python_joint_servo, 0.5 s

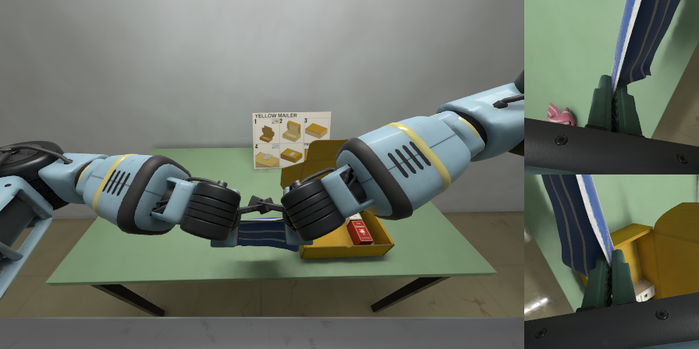R joints 123 21 -115 133 66 -75 27, 370 -71 1052, 50 0 -86, 86 0 50, 4. L joints 99 27 -94 133 58 -96 16, 368 73 1047, 49 0 -87, -87 0 -49, 3. Torso joints 508. Base. Head 0 42. Camera 110 0 1440, 74 0 -67, 0 -100 0
right.servo_j([2.153, 0.368, -2.008, 2.324, 1.147, -1.305, 0.465])
right.gripper.move(0.004)
left.servo_j([1.726, 0.468, -1.632, 2.328, 1.013, -1.681, 0.274])
left.gripper.move(0.003)
torso.move(0.508)
base.move(0.000, 0.000, 0.000)
head.move(0.000, 0.732)

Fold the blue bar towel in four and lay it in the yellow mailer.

right.servo_j([2.153, 0.367, -2.009, 2.322, 1.148, -1.307, 0.466])
right.gripper.move(0.006)
left.servo_j([1.726, 0.469, -1.632, 2.328, 1.013, -1.683, 0.276])
left.gripper.move(0.000)
base.move(-0.012, -0.085, 0.012)
